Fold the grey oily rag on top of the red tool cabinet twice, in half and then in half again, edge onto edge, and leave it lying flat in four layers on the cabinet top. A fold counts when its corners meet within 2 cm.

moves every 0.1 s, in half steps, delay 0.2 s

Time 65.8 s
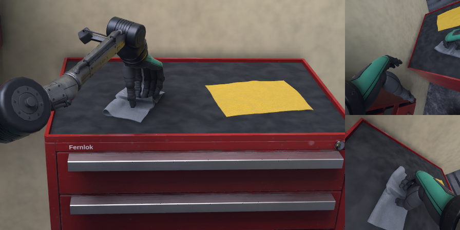C527 R486642557500600500530500595030t515521624i521566626m504566625r488566621l472567609e440605462 L415580579500600501435500424096t515512623i521394624m504394625r487393622l472396602e338590559

Rt500506500i500493500m500495500r500495500l500495500
Rt500506500i500493500m500495500r500495500l500495500
Rt501507499i500493499m500495500r500495500l500495500
Rt501507500i500493499m500495500r500495500l500495500
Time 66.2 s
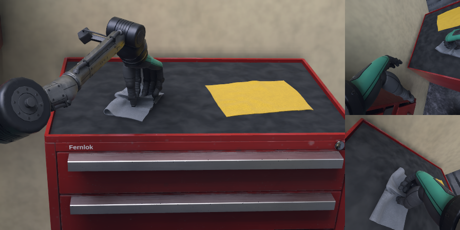C527 R486642557500600500530500595020t515525625i521559626m504561625r488561622l472561609e440605461 L415579579500600501435501424096t515512623i521394624m504394625r487393622l472396602e338590559

Rt500506500i500494499m500495500r500495500l501495500
R500508500t500505500i500495499m500495500r500495500l501495500
Rt500507500m500495500r500495500l500495500
Rt500507500m500495500r500495500
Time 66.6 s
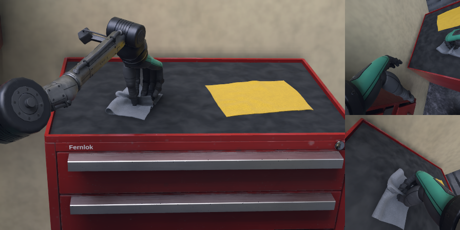C527 R486642557500600500530499595006t515532625i521551626m504554625r488555622l472555609e440605461 L415579579500600501435500424096t515512623i521394624m504394625r487393622l472396602e338590559

R502510500t501507498i499497499m500499499r500496500l500498500
Rt502515495i499492497m500496498
Rt502521492i498488495m501494497
Rt502522492
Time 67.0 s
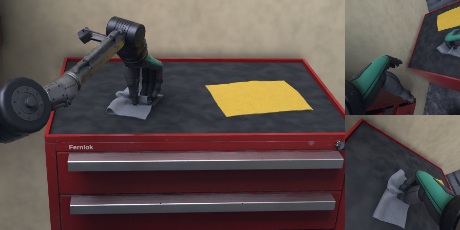C527 R486642557500600500530500595001t515534626i521550626m504550626r488548622l472549609e440605462 L415579579500600501435501424096t515512623i521394624m504394625r487393622l472396602e338590559

Ri499488495
hold
hold
hold
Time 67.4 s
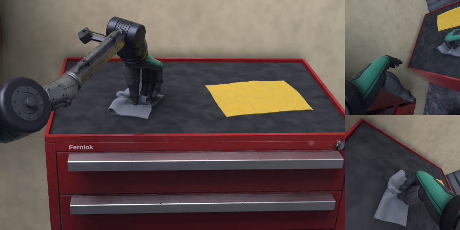C527 R486642557500600500530500595000t515535625i521549625m504550626r488547622l472549609e440605462 L415579579500600501435500424096t515512623i521394624m504394625r487393622l472396602e338590559

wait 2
R500494500
R500486500
R502466502506498498500
R502446504514498497500
R503428512524500493500
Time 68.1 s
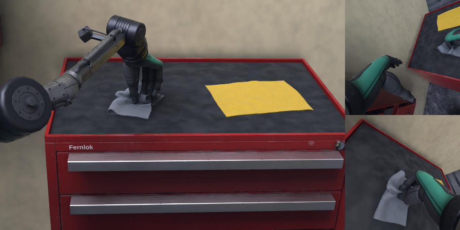C527 R486641557500600500530500595000t515535625i523549625m504550626r488547622l472549609e440605462 L415580579500600501435500424096t515512623i521394624m504394625r487393622l472396602e338590559

R507424522531500492500
R512428535533500490500
R513438547535500490500
R515456555535500490500
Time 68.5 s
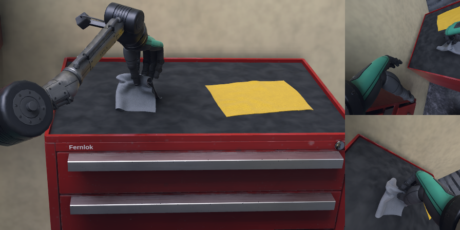C527 R486630560503599512529488595000t515536625i523549625m504550626r488547622l472549609e441605459 L415580579500600501435500424096t515512623i521394624m504394625r487393622l472396602e338590559

R517472555533500490500
R513488549531500490500
R512498537527502492500
R507504520
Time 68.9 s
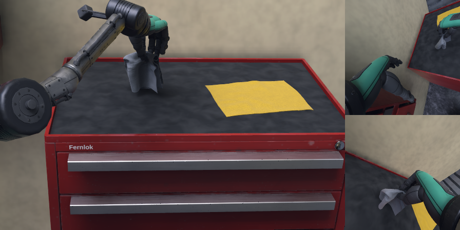C527 R490619572511592536527462588000t515536625i523549625m504550626r488547622l472549609e440605462 L416580579500600501435500424096t515512623i521394624m504394625r487393622l472396602e338590559

R504502506506500498500t502521493
hold
hold
hold
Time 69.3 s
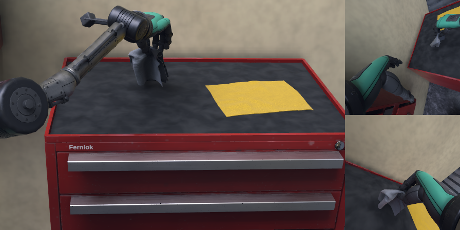C527 R492618577515587547526451583000t515536625i523549625m504550626r488547622l472549609e438605464 L416580579500600501435500424096t515512623i521394624m504394625r487393622l472396602e338590559

hold
hold
hold
hold
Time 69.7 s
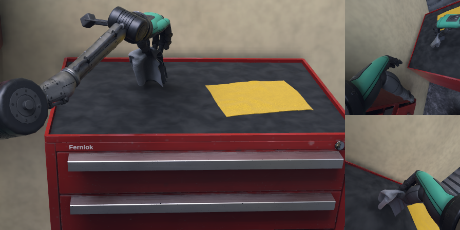C527 R492618577514587547526450583000t515536625i523549625m504550626r488547622l472549609e438606464 L415580579500600501435500424096t515512623i521394624m504394625r487393622l472396602e338590559

hold
hold
hold
hold
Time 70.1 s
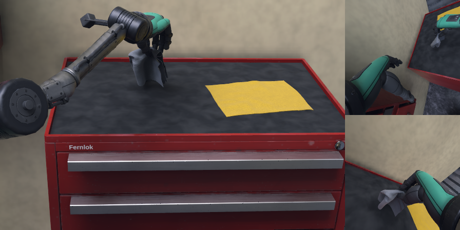C527 R492618577514587547526451583000t515536625i523549625m504550626r488547622l472549609e438606464 L415580579500600501435500424096t515512623i521394624m504394625r487393622l472396602e338590559

R496502494
R493506488502502498500
R489514477
R490520469
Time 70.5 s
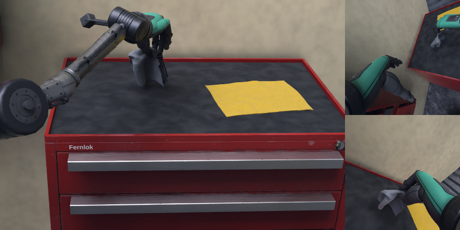C527 R492618577514587547526451583000t515536625i523549625m504550626r488547622l472549609e438606463 L415580579500600501435500424096t515512623i521394624m504394625r487393622l472396602e338590559

R488526461
R487530455
R485534451
R485534449
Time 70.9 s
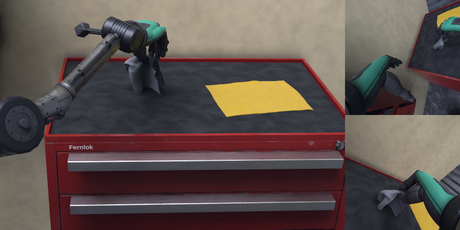C527 R490622572516586548526450582000t515536625i523549625m504550626r488547622l472549609e437612457 L415580579500600501435500424096t515512623i521394624m504394625r487393622l472396602e338590559

R485534449
R485532447
R485530449
R485528451
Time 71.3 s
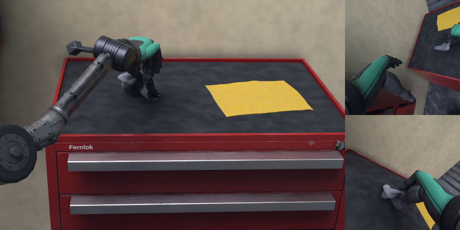C527 R487629561516586548526449582000t515536625i523549625m504550626r488547622l472549609e436619446 L415580579500600501435500424096t515512623i521394624m504394625r487393622l472396602e338590559

R485526453
R487522455
R488518461
R490514469
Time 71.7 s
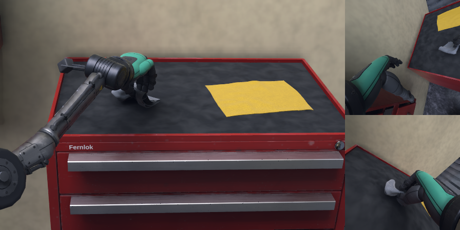C527 R484635551516586548526449582000t515536625i523549625m504550626r488547622l472549609e433624436 L415580579500600501435500424096t515512623i521394624m504394625r487393622l472396602e338590559

R495508482
hold
hold
hold
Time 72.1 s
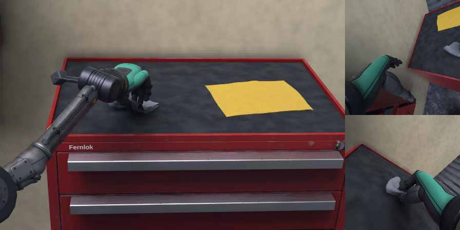C527 R482638545516586548526449582000t515536625i523549625m504550626r488547622l472549609e432626429 L415580579500600501435500424096t515512623i521394624m504394625r487393622l472396602e338590559

Rt502518493i497491496m500495497r500502500l500502500
R498498498t501513496i498495498m500498498r500503500l500503500
R498496494t500501499i499507500m500507499r500508500l500508500
R497494488t500502499i499504500m500504499l501506500
R493484478t500496500i499511500m500509500r500510500l500509500
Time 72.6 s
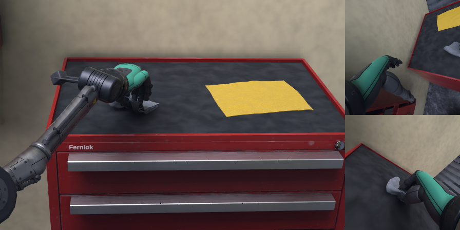C527 R482638545516586548526450583000t515537625i522551626m504551626r488548622l472550609e432626429 L415580579500600501435500424096t515512623i521394624m504394625r487393622l472396602e338590559

R492472467496500502500t500488500i499514498m500512500r500511500l500509500
R500458468484500507500t500484500i500516499m500514500r500515500l499515500
R511452479471500510500t500483500i500515500m500515500r500517500l500513501
R533452490465498516500t500485500i500514501m500515500r500512500l500517500
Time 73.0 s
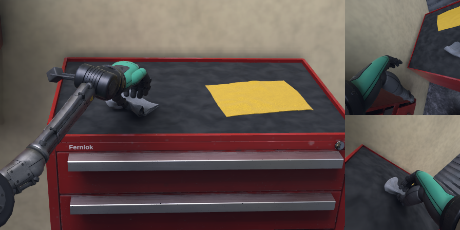C527 R480635541515587547526450583013t515533624i521562625m504561625r488560622l472561609e432626425 L416580580500600501435500424096t515512623i521394624m504394625r487393622l472396602e338590559

R550464495465498520500m500511500r500511500l501513500
R572474500468496524500r500507500
R584484503472496524500
R578488503479496523500
